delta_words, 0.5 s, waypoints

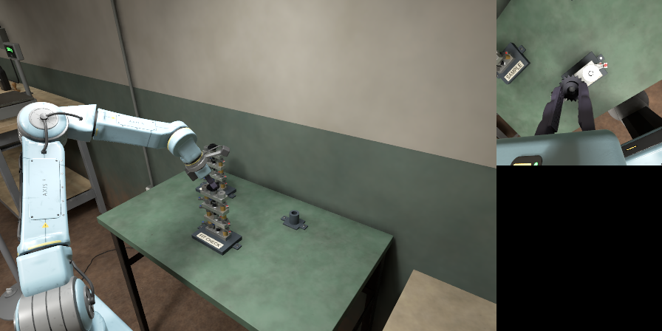R -140 541 904, 39 90 19, 40 2 -92, 24. Base. Camera 767, -2 47 88, 100 5 0

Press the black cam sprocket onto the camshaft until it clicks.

R down 9 tipaway 0 close 23 B500500500
